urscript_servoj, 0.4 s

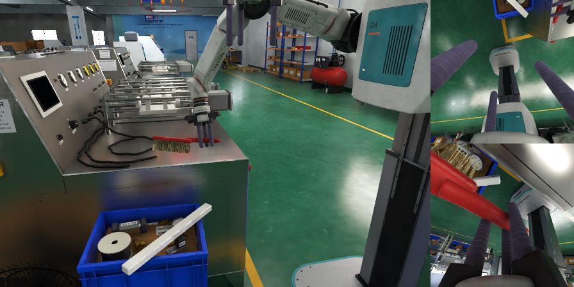R joints 112 1 -30 89 -137 67 -72, 575 -367 858, -6 37 -93, -19 -92 -35, 34. L joints 130 14 75 92 95 104 -141, 511 -65 1254, 0 0 -100, 0 -100 0, 116. Torso joints 821. Camera 752 683 1252, -19 -92 -34, -98 20 -1
servoj([1.9477, 0.0116, -0.5169, 1.5528, -2.3971, 1.1615, -1.2539]) # right
rq_move(181) # right
servoj([2.2629, 0.2438, 1.3161, 1.6088, 1.6649, 1.8158, -2.4576]) # left
rq_move(0) # left
set_torso([0.821])

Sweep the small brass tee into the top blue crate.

servoj([1.9752, 0.0130, -0.5492, 1.5781, -2.4135, 1.1677, -1.2514]) # right
rq_move(201) # right
servoj([2.2625, 0.2453, 1.3153, 1.6089, 1.6645, 1.8153, -2.4586]) # left
